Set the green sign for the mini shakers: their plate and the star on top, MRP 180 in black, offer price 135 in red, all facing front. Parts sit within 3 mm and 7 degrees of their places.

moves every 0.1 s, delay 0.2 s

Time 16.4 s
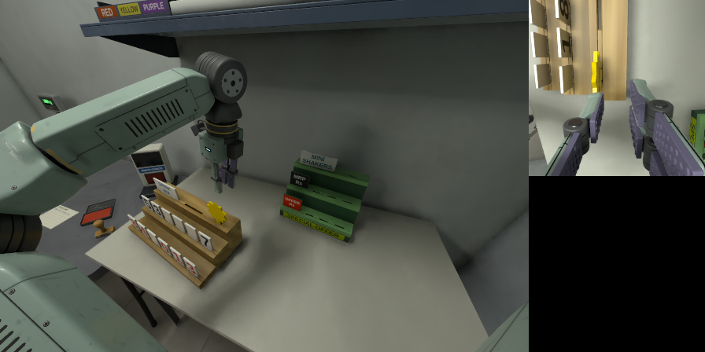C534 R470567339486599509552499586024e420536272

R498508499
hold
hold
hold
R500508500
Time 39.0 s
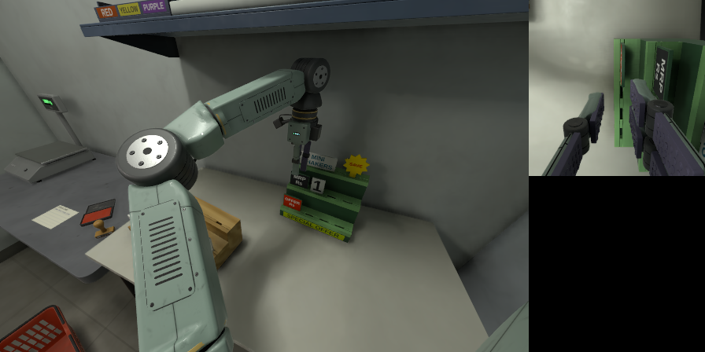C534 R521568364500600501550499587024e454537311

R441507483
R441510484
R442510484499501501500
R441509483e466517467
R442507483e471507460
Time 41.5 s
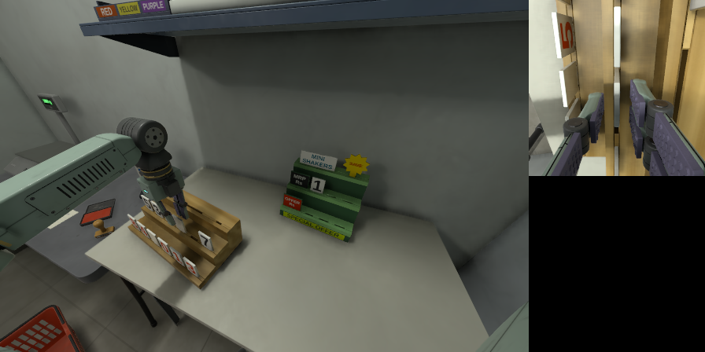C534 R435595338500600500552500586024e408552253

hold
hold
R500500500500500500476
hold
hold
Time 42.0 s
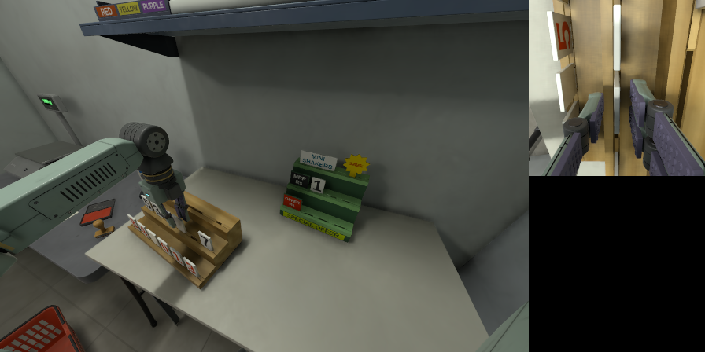C534 R435597338500600500552500586024e407553253

hold
hold
hold
hold
hold
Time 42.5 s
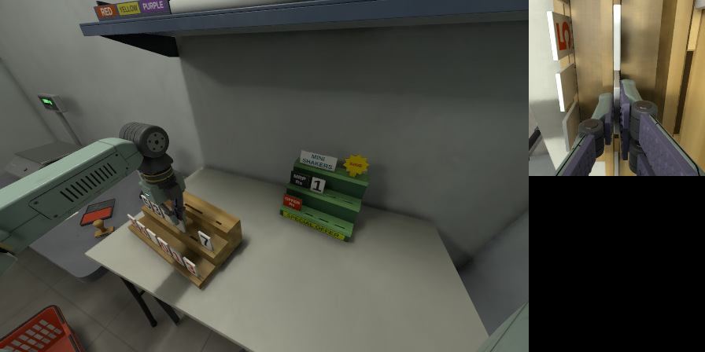C534 R435597338500600500552500586004e407553253

hold
hold
hold
hold
R500495500
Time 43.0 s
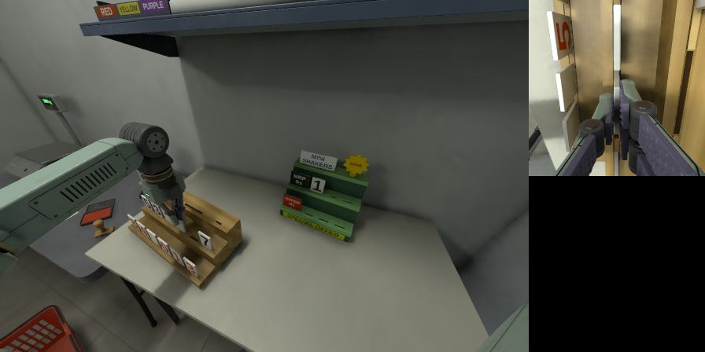C534 R435597338500600500552500586004e407553253

R500490500
R501484500
R504480500
R514476499499502500500
R526471499499505500500
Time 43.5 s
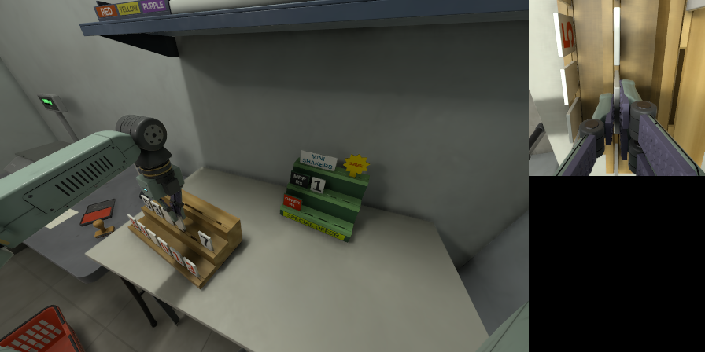C534 R435592338500600500552500586004e408551253

R540468501500514500500
R549471503500524500500
R550478505499532500500
R548485507499536499500
R545490508499538499500e511505537
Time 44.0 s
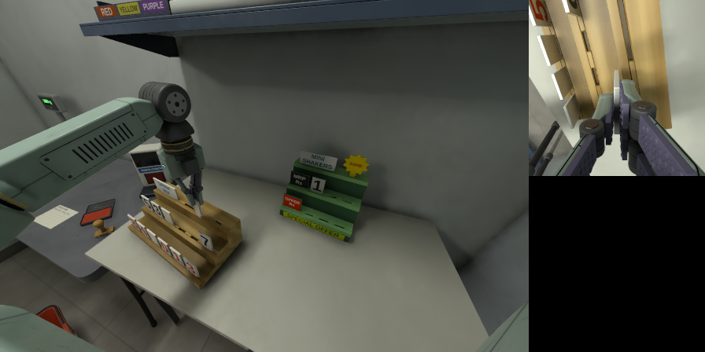C534 R454576338499600500573501568004e413543261

R544494508499538499500e512507538
R545496508499539499500e515506538
R545497508500539499500e518505537
R544497507500539500500
R544496506500539500500e525492529
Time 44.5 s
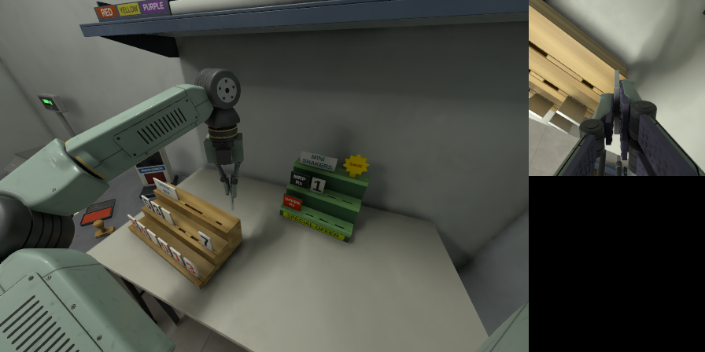C534 R478572343500600498600500504004e420544281

R544496506499538500500e526489525
R545495505499539500500
R545495505500539500500
R544495504500539500500
R543495504500539500500
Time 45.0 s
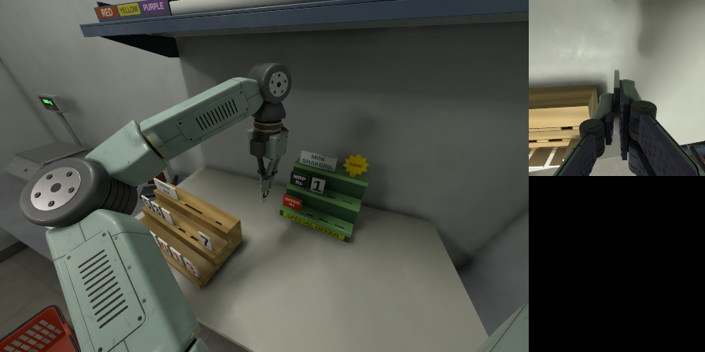C534 R502570346498600497577500437004e433542298

R544496505500539500500e534498523
R544496506500539500500e535491517
R544496506500538500500
R545498508500538500500
R547501511500538500500
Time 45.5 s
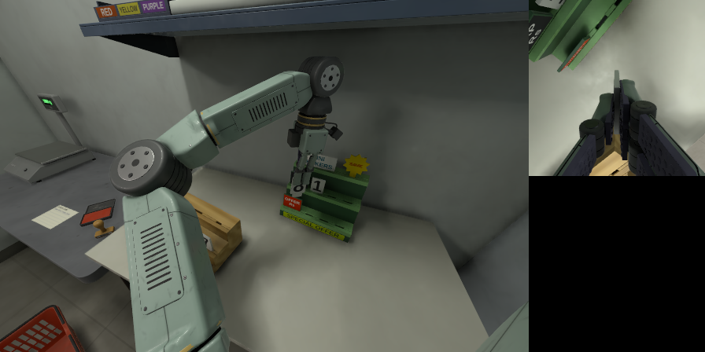C534 R526568349496600499515500401004e452541312

R549506517501534500500
R549511523501528500500
R539518525501519500500
R527522523501510500500
R513519515501504499500
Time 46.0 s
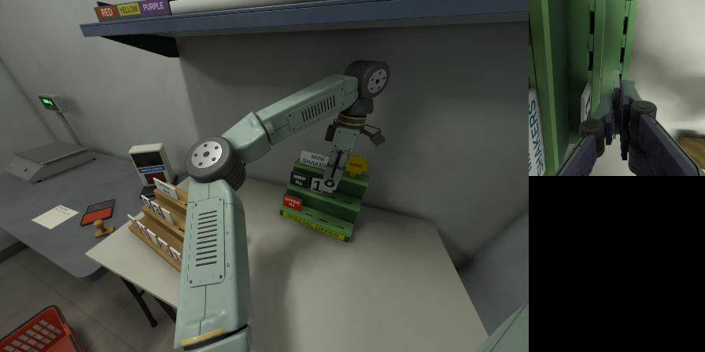C534 R551570358495600501456499410004e476544323

R504514507
R500507502
R499503501
hold
hold
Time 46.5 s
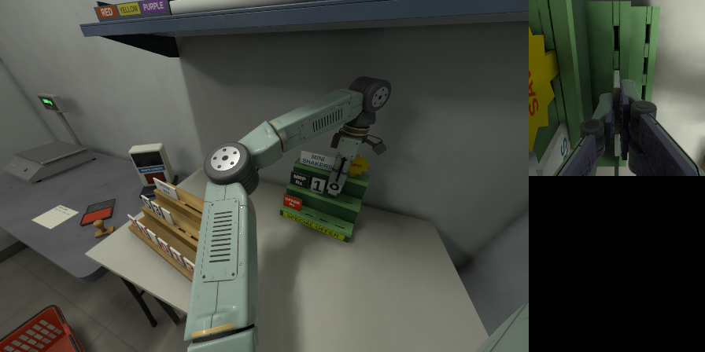C534 R557578364496600502450500413004e483548326

R500502500
R500505500
R500508500
R500508500
R501506500
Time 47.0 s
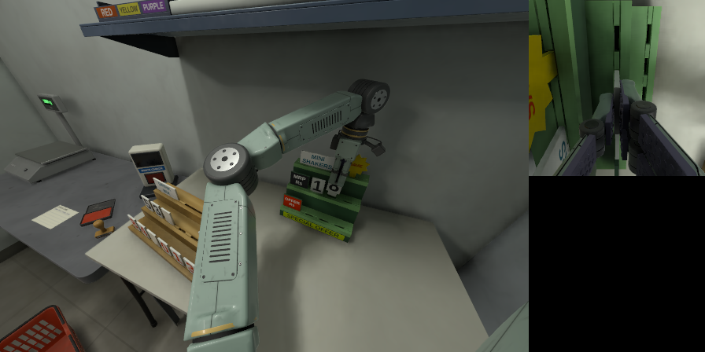C534 R556580364496600502450500413004e482549326

R501503499
R500504500499500498500
R498505501499500497500e492500499
R498506502498500497500e492498498
R498505501499500498500e494496498
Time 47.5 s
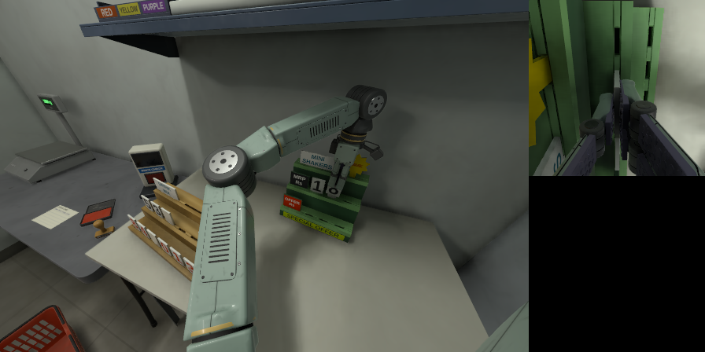C534 R557583364497600502451500413004e481550327

Re496497498
hold
hold
hold
R500500500500500500510
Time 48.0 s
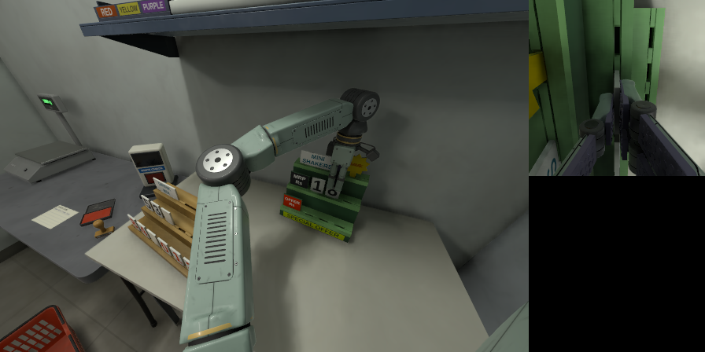C534 R556584364500600501450500413004e479549326

R500500500500500500507
hold
hold
hold
hold
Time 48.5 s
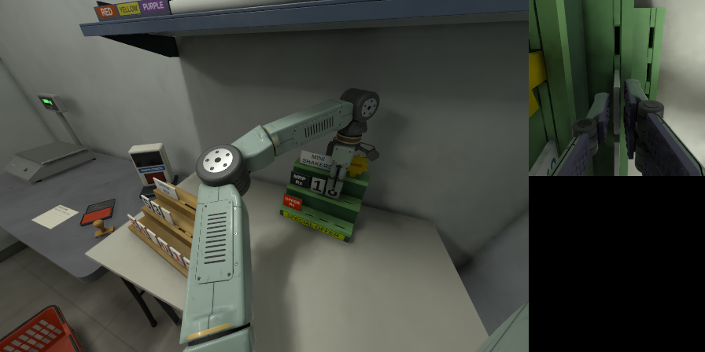C534 R556584364500600501450500413013e479549326

hold
hold
hold
hold
hold
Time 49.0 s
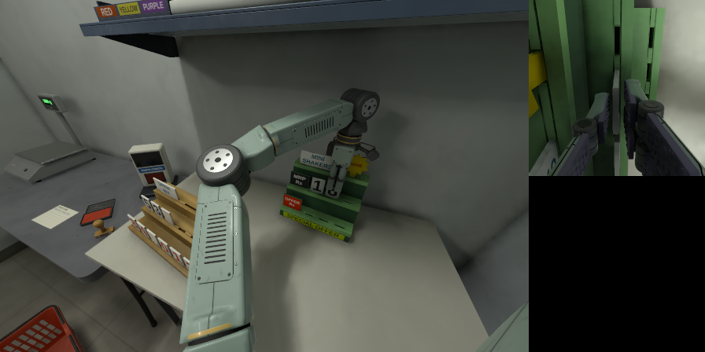C534 R556584364500600501450500413013e479549326

hold
hold
hold
hold
hold
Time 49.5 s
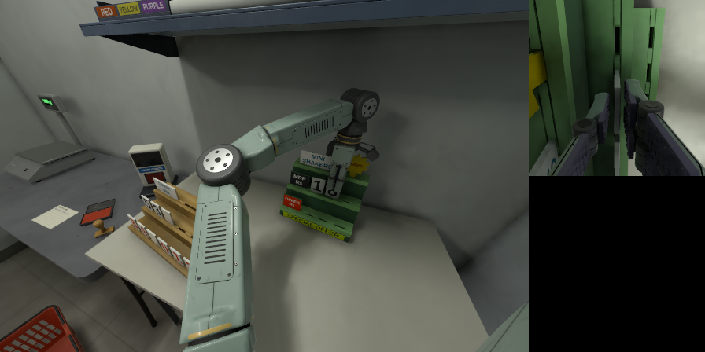C534 R556584364500600501450500413013e479549326

hold
hold
hold
hold
R500495500
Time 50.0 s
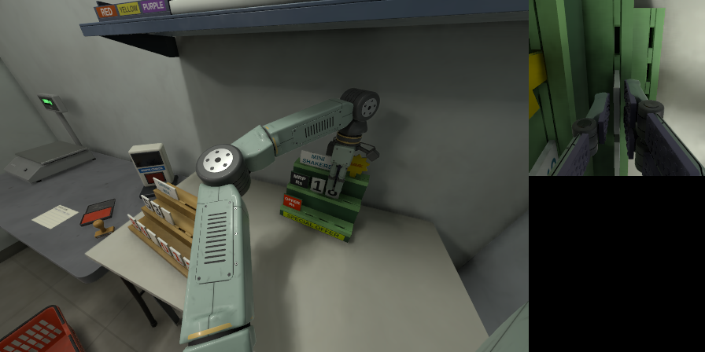C534 R556584364500600501450500413013e479549326

R499489500
R497483499
R492481499
R480483498
R468485496500500500511
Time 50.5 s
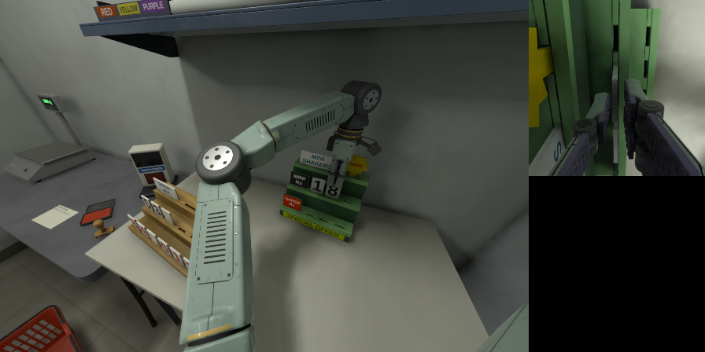C534 R555579364500600501450500413013e479547325

R455487493
R446488492
R441489491499500500500
R439490491
R437491491e452494471
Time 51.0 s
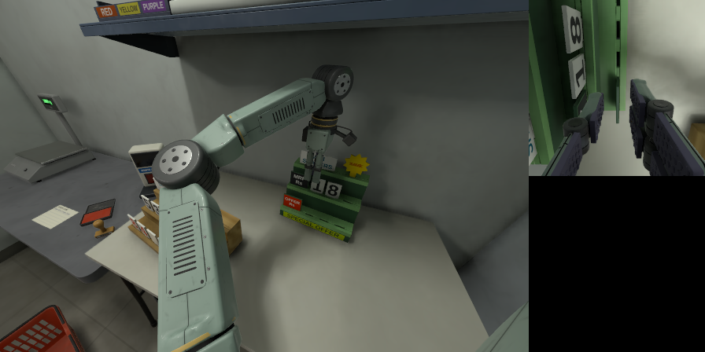C534 R533571361500600501450501413024e463544319

R438494490e455492467
R441497491e460499469
R443499492499501501500e464505472
R453503494e472498472
R462505496e478496474
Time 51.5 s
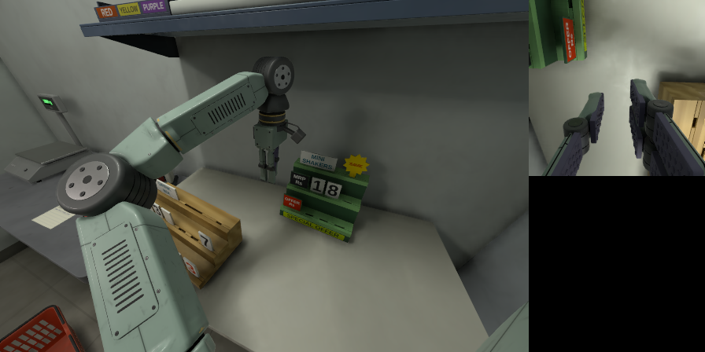C534 R500568355501600501450501413024e438543304

R468506496e482501479
R468506497500500500500
R459508496
R450511494500501500500e477502468
R444514493e477501463
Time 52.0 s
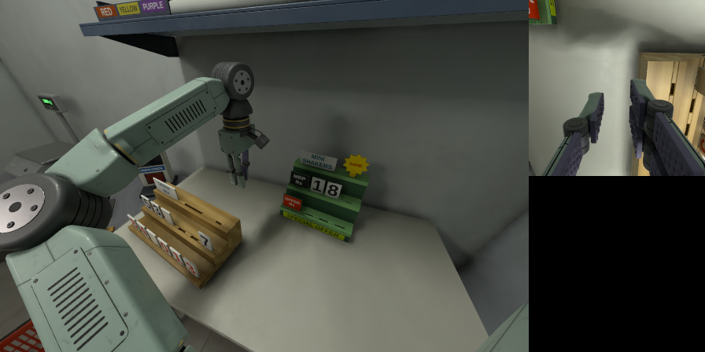C534 R480571352500600500450500414024e426544291

R441515493e478507465
R439517494e482504464
R441517494e485504467
R441517493e486511472
R445518494500501501500e489508475
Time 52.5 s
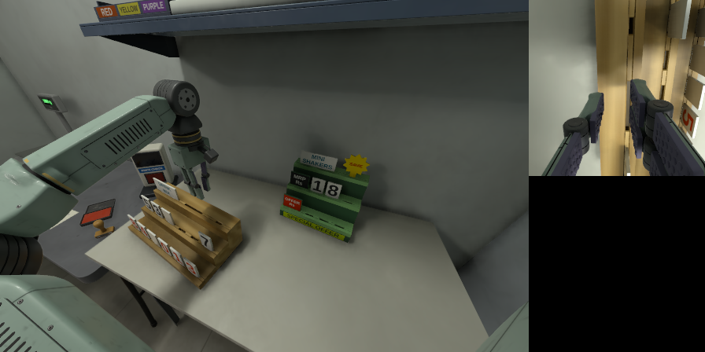C534 R449579348500600500449500414024e414547273

R454517495e494499477
R464515495e496500483
R477513497
R488510499
R495505500
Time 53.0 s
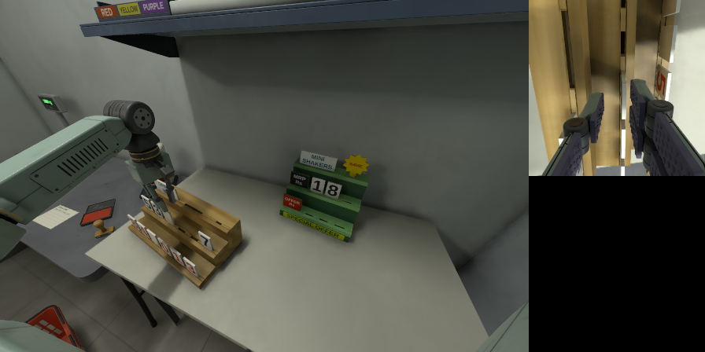C534 R424588345500600500448500415024e409550260

hold
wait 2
R501504500
R501509500
R500513500
R500514500
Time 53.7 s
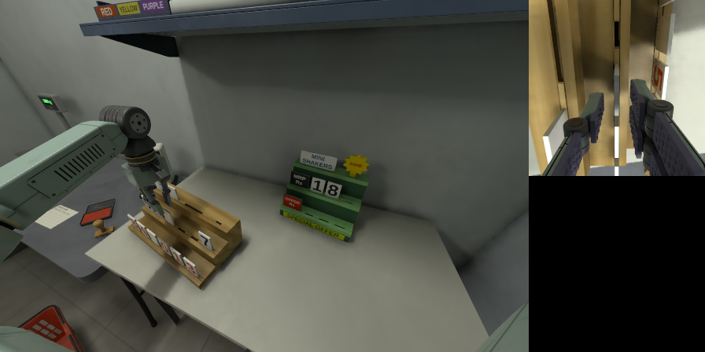C534 R422590345500600500448500415024e409552259

R500512500
R500509500
hold
hold
R500500500500500500476
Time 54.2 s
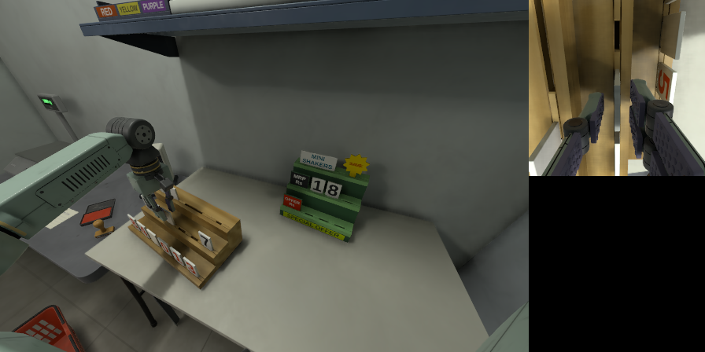C534 R422596345500600500448500415024e408555258

hold
hold
hold
hold
hold
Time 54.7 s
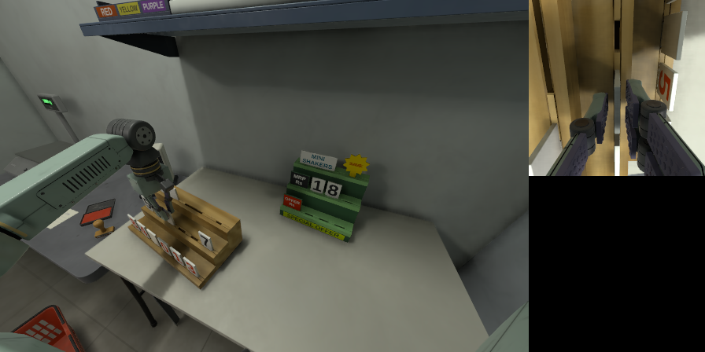C534 R422597345500600500448500415012e407555258

hold
hold
hold
hold
hold
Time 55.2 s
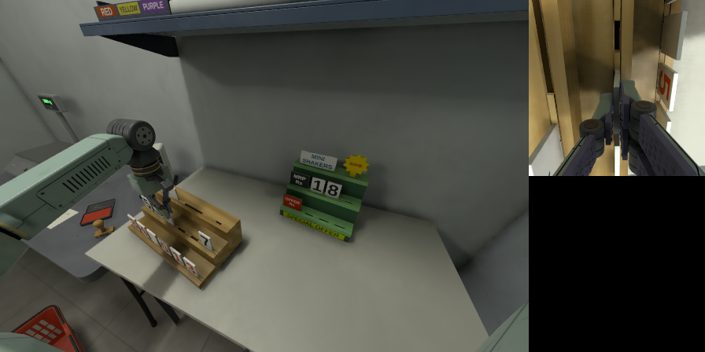C534 R422597345500600500448500415004e407555258

hold
R500495500
R500490500
R501486499
R504483499
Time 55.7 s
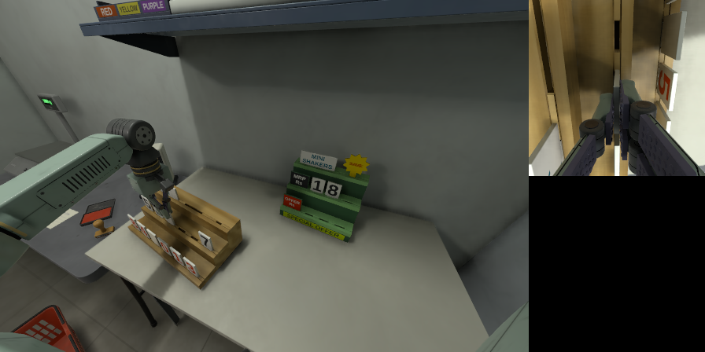C534 R422596345500600500448500415004e408555258

R515479497500499500500
R528475495500497500500
R541473493500490500500
R550472493499483499500
R553475494499475499500
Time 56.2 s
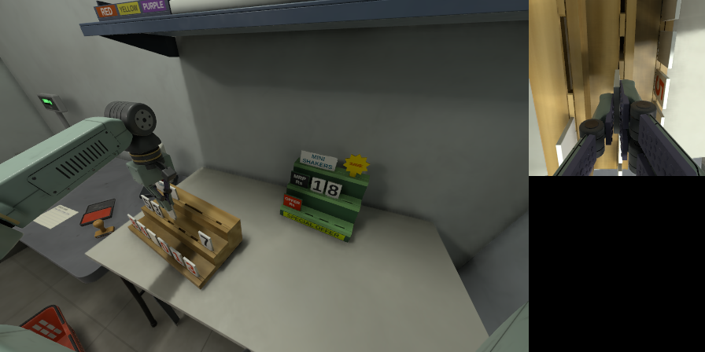C534 R429586344500600500450500414004e410549259

R554480496500468499500e515476510
R553486499500463498500e511487517
R551490502500461498500e509497524
R549495504500462499500e509501527
R549497504500462499500e512499528
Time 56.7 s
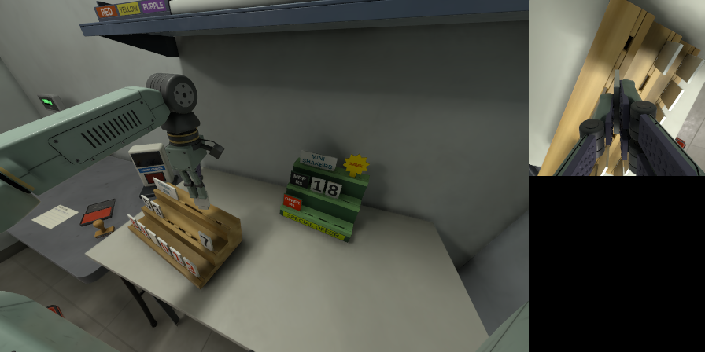C534 R457574342500600500498500400004e417537264

R550498504500462499500e514498529
R550498504500461499500e516499530
R549498503501461499500e518501531
R550497502501461499500e520501532
R549496501501462499500e523501532
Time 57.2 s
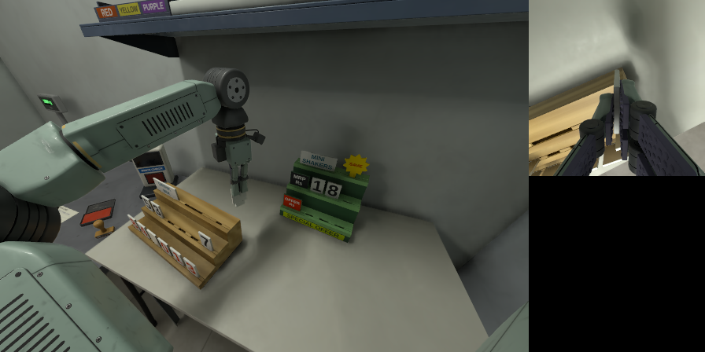C534 R483572344501600501563500422004e424536280

R550495500501461499500e527500533
R549495500501461499500e529499531
R550494500501461500500e533495529
R549495500501462500500e536495527
R550495500501461499500e539498527
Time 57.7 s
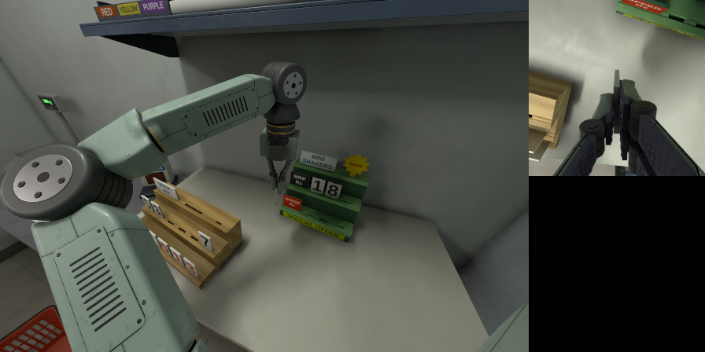C534 R511570345500600503599500483004e437536297

R550496501501460499500e541497524
R549497503501462500500e544498522
R552497505501463500500e549500522
R555500508501464500500e553503521
R555507513501470500500e554503516
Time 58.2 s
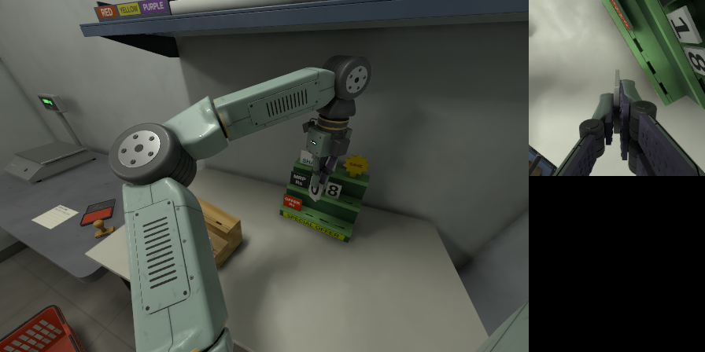C534 R537567346497600503585501552004e459534312

R552513519501477500500
R539518521501486499500
R525521520501493499500
R512519514
R504515507
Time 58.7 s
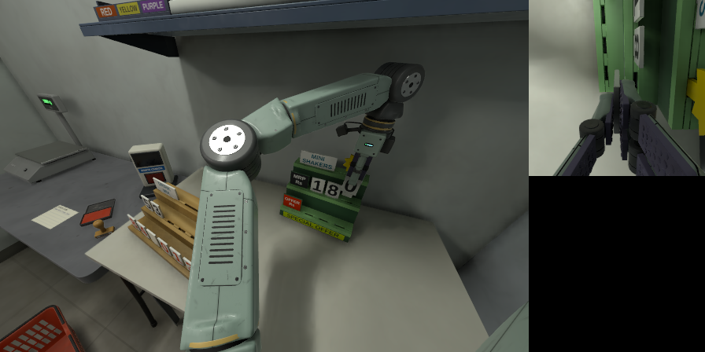C534 R564572354495600502551501586004e487535320

R500508502
R499502501
hold
hold
R500503500
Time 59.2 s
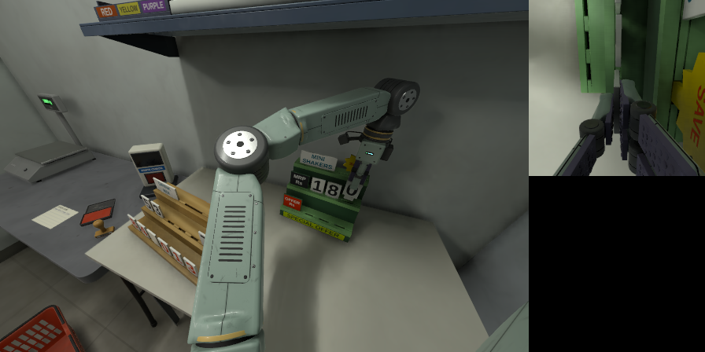C534 R568578357496600502549500587004e490538322

R500505500
R501507501
R501507500
R501506499
R501504499
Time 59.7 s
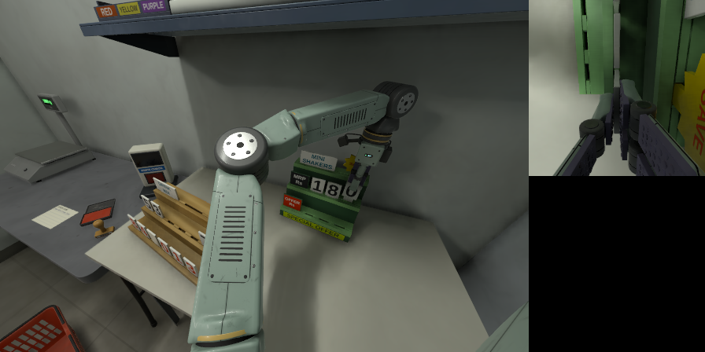C534 R568580358496600502549500587004e489539322

R500504500499500498500
R498506501498500497500
R498506501498500496500
R499505501
R499503501499500499500
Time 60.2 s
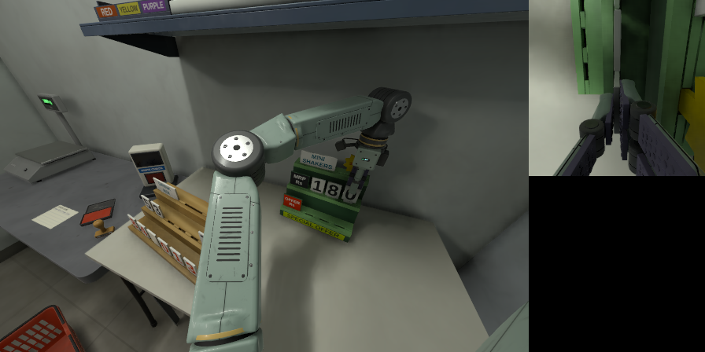C534 R568583358499600501550500587004e488541323

hold
hold
hold
hold
R500500500500500500510
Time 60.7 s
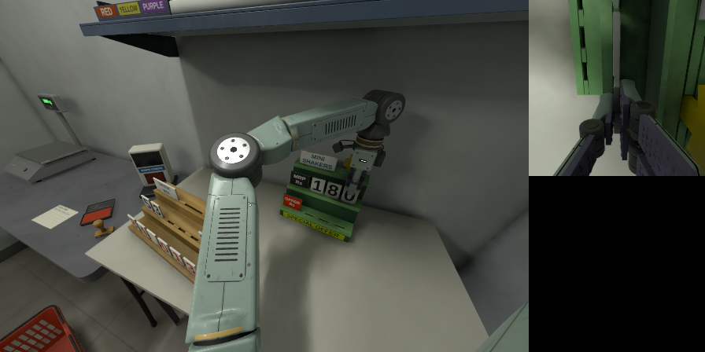C534 R567584358500600500549500587004e486542324

R500500500500500500507
hold
hold
hold
hold
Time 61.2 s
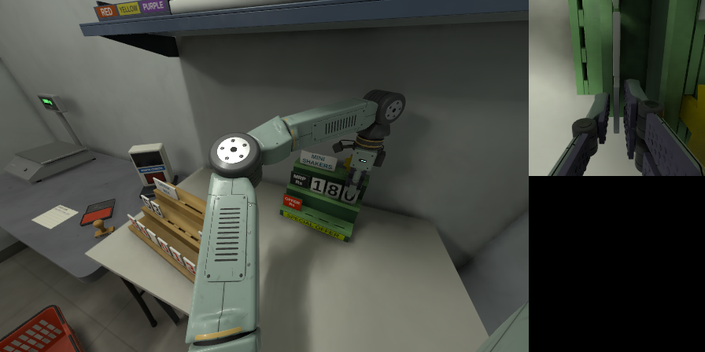C534 R567584358500600500549500587013e486542324

R500494500
R500488499
R497482498
R491479497
R479479494
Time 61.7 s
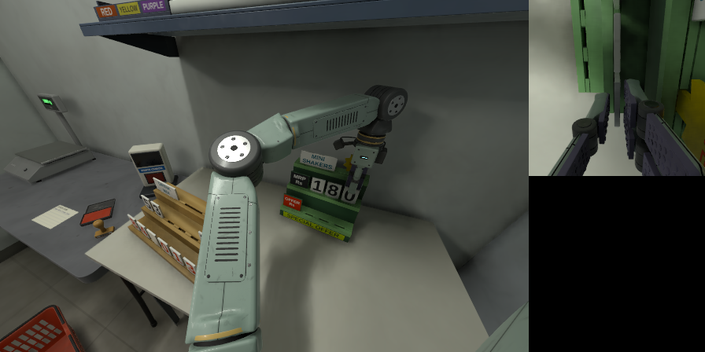C534 R567581358500600500550500587013e486541323

R467482490500500500511
R454484486e457494489
R446485483e449496485
R441488481e446497481
R439492481e446500478
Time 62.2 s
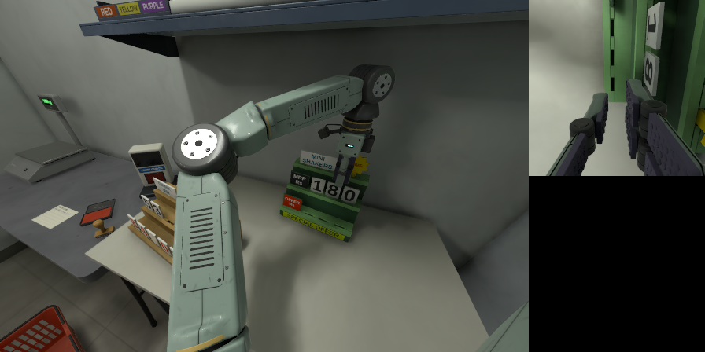C534 R551571352501600500549499587020e474536319

R439497480499501501500e446505475
R439501480e448509473
R439505481e449514471
R439509481e450519469
R439513480499501500500e452521465
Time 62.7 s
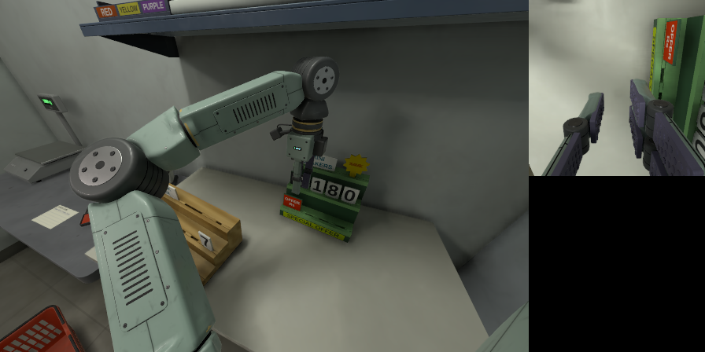C534 R519568341500600501550499587024e445538305

R440515480e456511453
R441516480e460509448
R439516480e465506442
R439515480e470505439
R439514480500501501500e476505437
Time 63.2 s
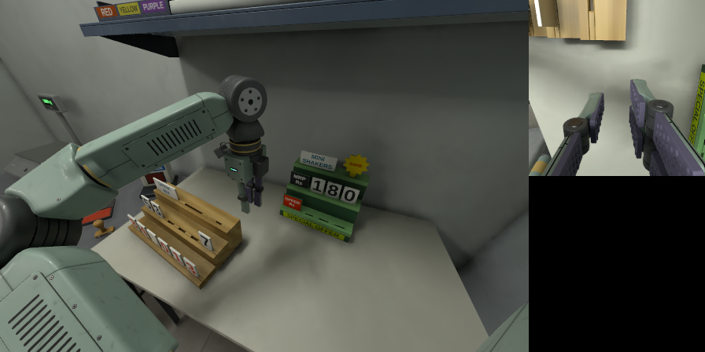C534 R487575330501600500551499586024e420546283

R442513481e484502439
R440516482e487508442
R445521487e493506450
R450529490e495510458
R462531494e495515473
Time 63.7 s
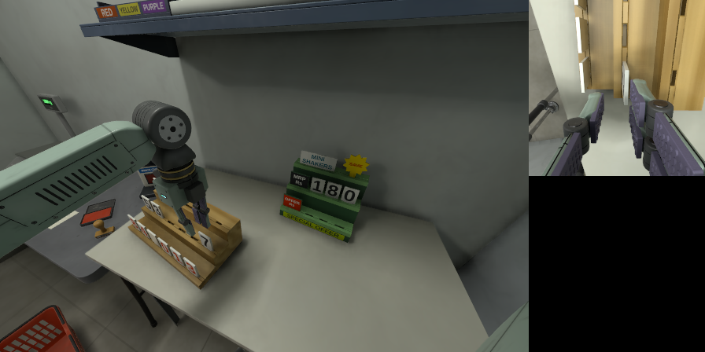C534 R454584320500600501552499586024e408549249

R475530498
R486524500
R495515500
R499507500
hold
